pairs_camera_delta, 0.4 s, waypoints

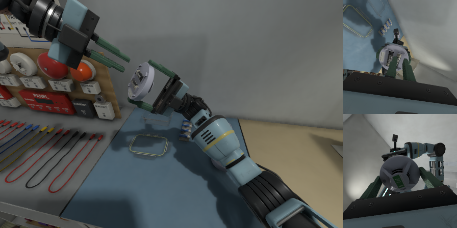R -74 -80 356, -73 -29 -62, -55 78 28, 99. L -118 -123 328, 72 30 63, 57 -78 -27, 16. Base. Camera 472, 0 -79 -61

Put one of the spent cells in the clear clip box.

R: position x=-1 y=+0 z=+0 rotation rx=-0.1 ry=+0.1 rz=-0.1 grip=-10 | L: position x=-1 y=+0 z=+0 | base forward=+3 left=+29 turn_left=-11.5
